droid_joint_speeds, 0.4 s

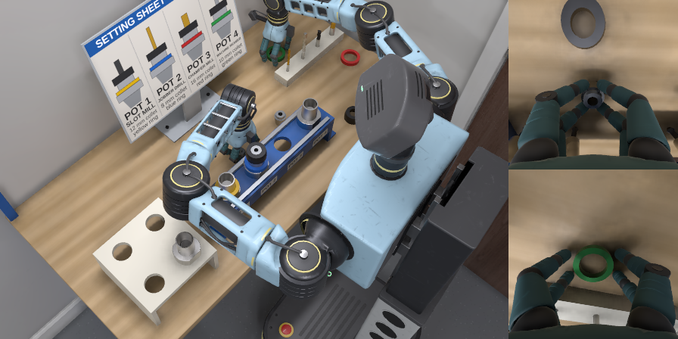R joints 84 39 -103 44 99 -75 84, 597 -396 14, 0 0 -100, 17 -98 0, 59, tips 18 -38 130, 19 37 131, -19 38 131, -19 -38 131. L joints 89 7 -104 83 -89 76 -19, 446 -38 33, -1 0 -100, -8 -100 0, 9, tips 19 12 130, 19 -13 130, -19 -13 130, -19 12 130. Torso joints 631. Base. Camera -91 585 1301, 32 -41 -86, -78 -62 0

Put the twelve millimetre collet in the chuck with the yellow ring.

[0.00, 0.00, 0.00, 0.00, 0.00, 0.00, 0.00, 0.47, 0.000, 0.000, 0.000, 0.000, 0.000, 0.000, 0.000, 0.001, 0.002, 0.000, 0.000, 0.000, 0.02, 0.01, 0.02, 0.01, 0.01, 0.01, 0.02, 1.00, 0.000, 0.000, 0.000, 0.000, 0.000, 0.000, 0.000, 0.000, 0.000, 0.000, 0.000, 0.000, 0.000, 0.000, 0.000, 0.000]
